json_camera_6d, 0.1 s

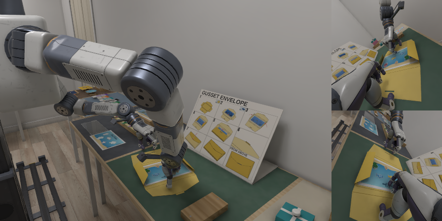R 6 269 852, 2 93 37, -7 -37 93, 37, tips 15 11 113, 15 81 114, 6 44 75, -9 40 66, -21 39 60. L -79 182 1033, 25 96 15, -74 8 67, 38, tips 15 -11 114, 15 -83 114, 6 -44 74, -10 -40 66, -21 -39 60. Base. Camera 547, -2 -94 -34
{"right": {"position": [0.006, 0.269, 0.852], "rotation": [-0.997, 0.043, -0.059, -0.071, -0.371, 0.926], "gripper": 0.037, "thumb": [0.015, 0.011, 0.113], "index": [0.015, 0.081, 0.114], "middle": [0.006, 0.044, 0.075], "ring": [-0.009, 0.040, 0.066], "little": [-0.021, 0.039, 0.060]}, "left": {"position": [-0.079, 0.182, 1.033], "rotation": [-0.632, 0.277, -0.724, -0.735, 0.082, 0.673], "gripper": 0.038, "thumb": [0.015, -0.011, 0.114], "index": [0.015, -0.083, 0.114], "middle": [0.006, -0.044, 0.074], "ring": [-0.010, -0.040, 0.066], "little": [-0.021, -0.039, 0.060]}, "base": [0.000, 0.000, 0.000]}

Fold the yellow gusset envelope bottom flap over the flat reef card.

{"right": {"position": [0.007, 0.280, 0.853], "rotation": [-0.998, 0.039, -0.056, -0.066, -0.352, 0.934], "gripper": 0.038, "thumb": [0.015, 0.012, 0.114], "index": [0.014, 0.088, 0.117], "middle": [0.006, 0.044, 0.075], "ring": [-0.009, 0.040, 0.066], "little": [-0.021, 0.039, 0.059]}, "left": {"position": [-0.080, 0.191, 1.043], "rotation": [-0.626, 0.276, -0.730, -0.726, 0.136, 0.674], "gripper": 0.037, "thumb": [0.015, -0.011, 0.113], "index": [0.015, -0.083, 0.115], "middle": [0.006, -0.044, 0.074], "ring": [-0.010, -0.040, 0.066], "little": [-0.021, -0.039, 0.060]}, "base": [0.000, 0.000, 0.000]}
